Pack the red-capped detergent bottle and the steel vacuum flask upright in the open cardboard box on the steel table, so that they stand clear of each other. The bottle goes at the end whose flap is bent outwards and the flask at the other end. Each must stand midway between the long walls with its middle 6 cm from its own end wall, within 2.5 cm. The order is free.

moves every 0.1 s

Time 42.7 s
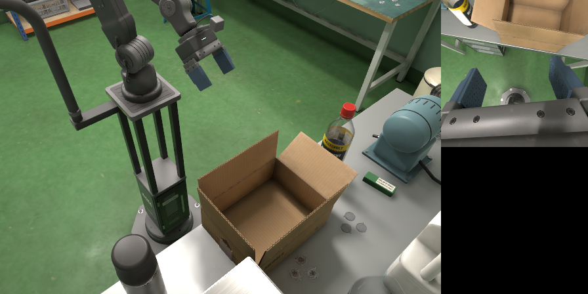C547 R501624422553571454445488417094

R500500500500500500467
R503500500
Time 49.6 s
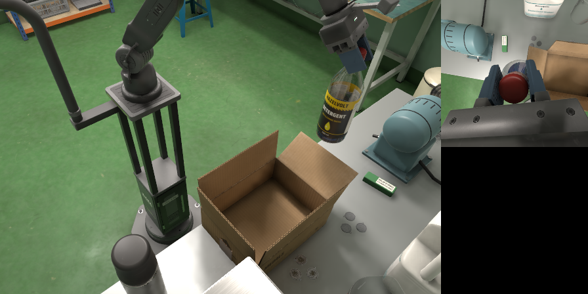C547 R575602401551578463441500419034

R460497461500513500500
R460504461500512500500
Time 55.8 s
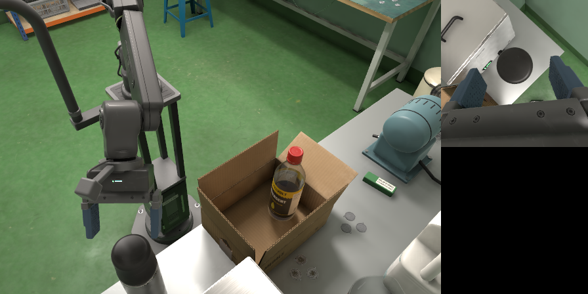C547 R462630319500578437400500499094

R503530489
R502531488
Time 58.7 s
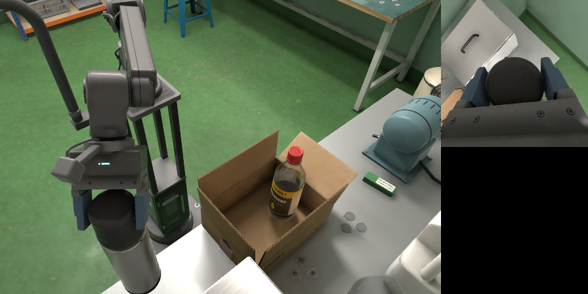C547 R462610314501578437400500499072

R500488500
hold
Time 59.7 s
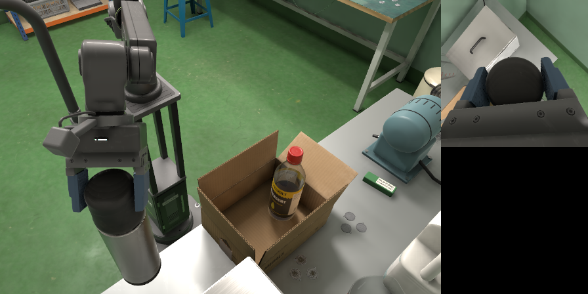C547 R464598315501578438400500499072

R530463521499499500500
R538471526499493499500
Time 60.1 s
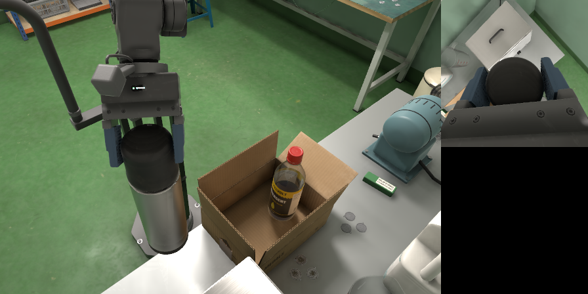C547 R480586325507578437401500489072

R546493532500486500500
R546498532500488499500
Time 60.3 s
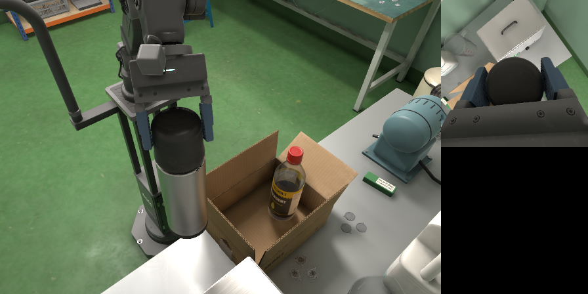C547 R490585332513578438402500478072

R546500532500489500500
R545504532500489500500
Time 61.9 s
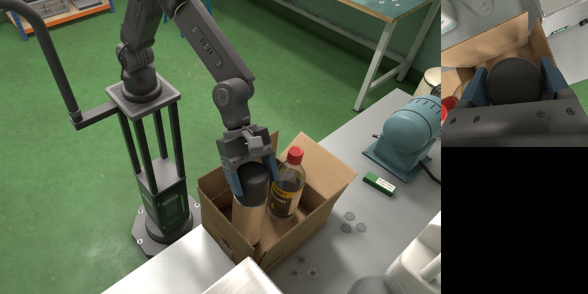C547 R520642353527578443410500457072

R500508501
hold
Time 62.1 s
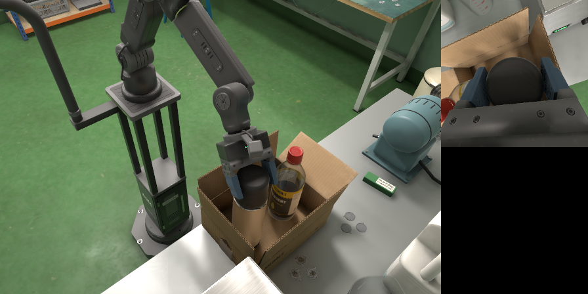C547 R520644353527578443410500457072

hold
R500502500500500500522
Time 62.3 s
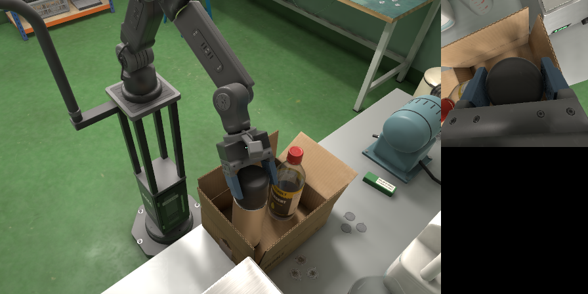C547 R520644353527578443410500457072

hold
hold
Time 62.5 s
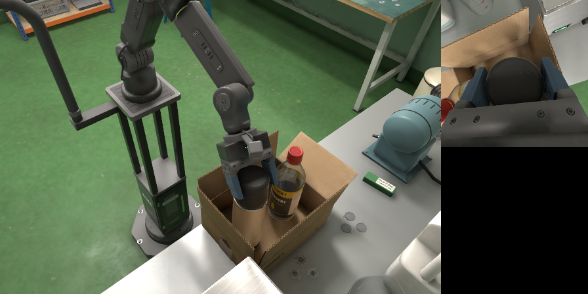C547 R520644353527578443410500457072

hold
R499502500
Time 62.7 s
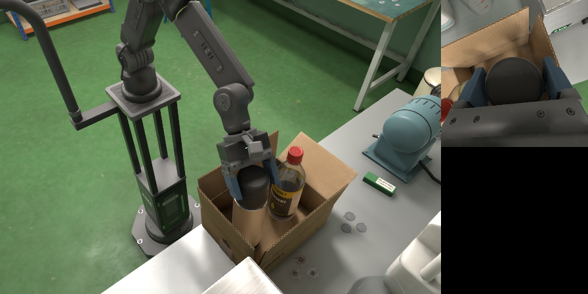C547 R520645353527578443410500457081

hold
hold
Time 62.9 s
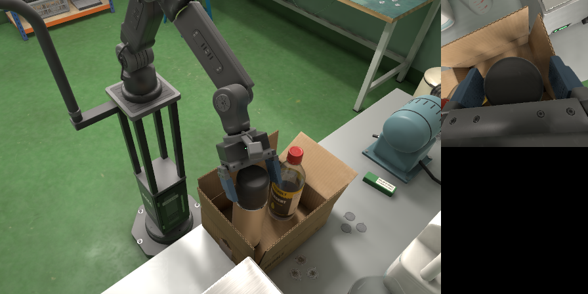C547 R520645353527578443410500457094

hold
R500499501
R499496502
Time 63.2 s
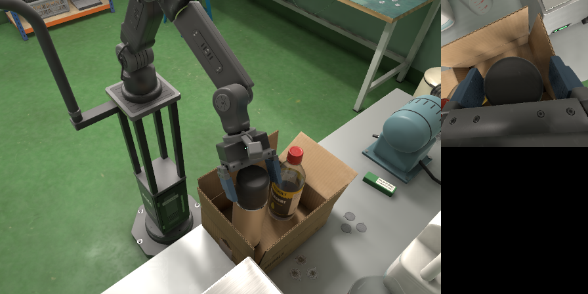C547 R520645353527578443410500457094

R498491505
R496483509
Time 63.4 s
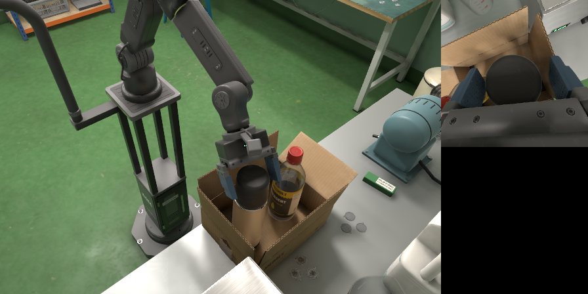C547 R519643354527578443410500457094

R494474513
R491466517
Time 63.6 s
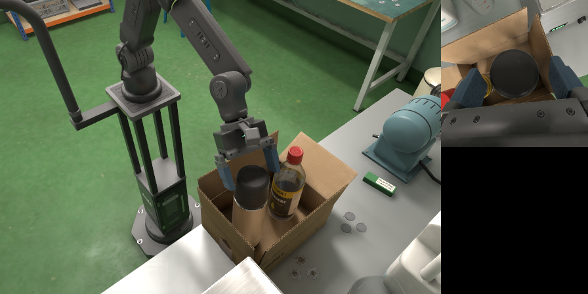C547 R518637357527577443410500457094

R490461520
R491464519
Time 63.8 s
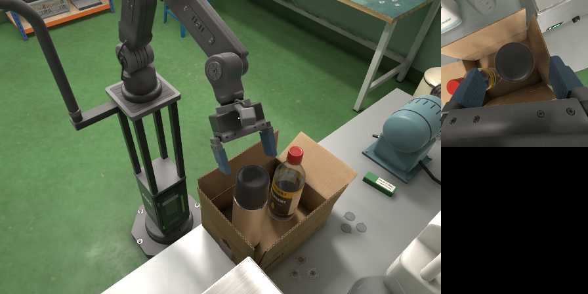C547 R516629361527577443410500457094

R493470516
R495479511
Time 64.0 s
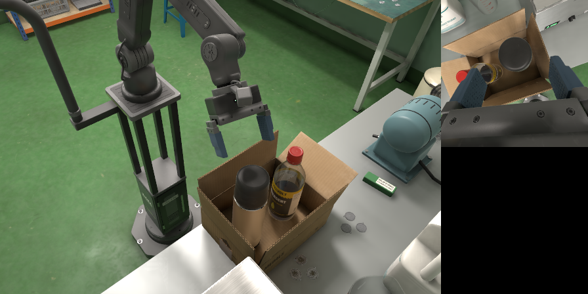C547 R514622365527578443410500457094

R497487507
R498494503
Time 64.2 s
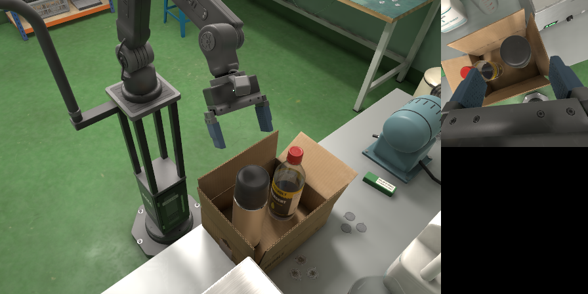C547 R513619366527578443410500457094

hold
hold
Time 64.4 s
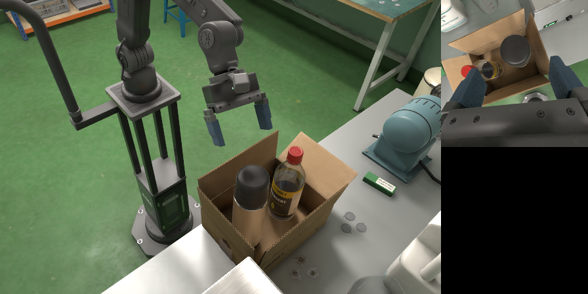C547 R513619366527578443410500457094

hold
hold
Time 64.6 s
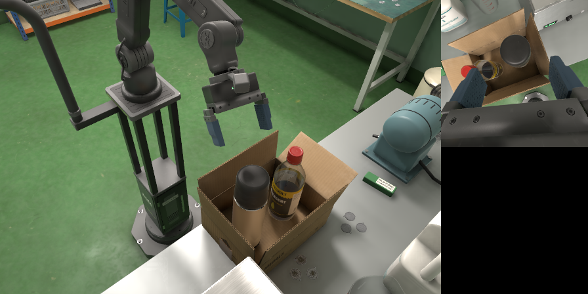C547 R513619366527578443410500457094

hold
hold
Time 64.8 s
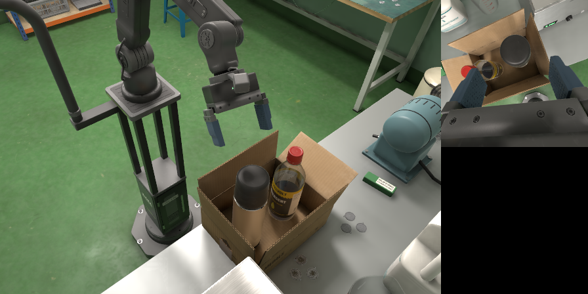C547 R513619366527578443410500457094

hold
hold
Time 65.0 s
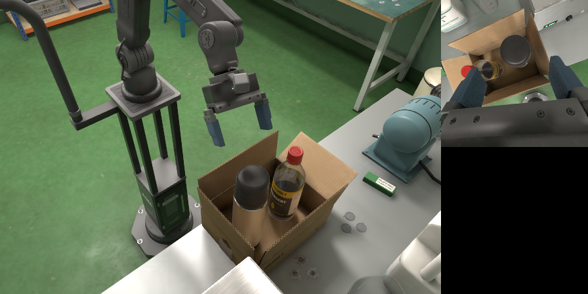C547 R513619366527578443410500457094

done
